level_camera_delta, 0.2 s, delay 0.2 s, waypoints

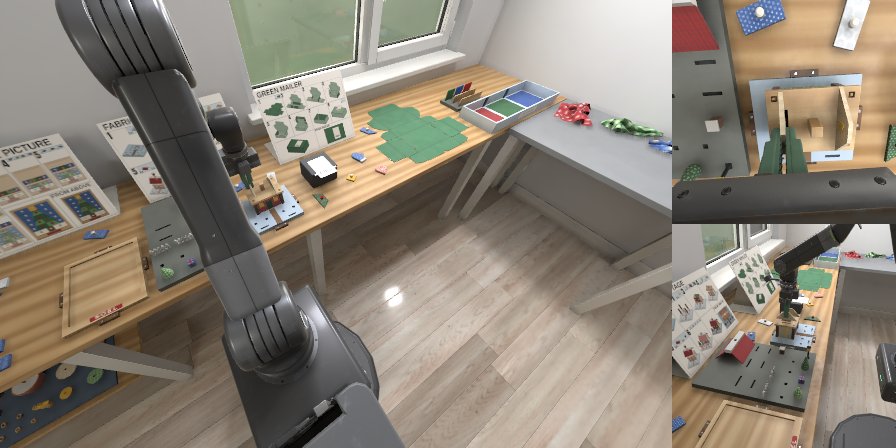R -301 575 606, -1 100 -1, 82 1 57, 4. Base. Camera 706, 0 80 60, 100 0 0

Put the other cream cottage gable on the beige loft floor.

R504503501500503499496 B500500499
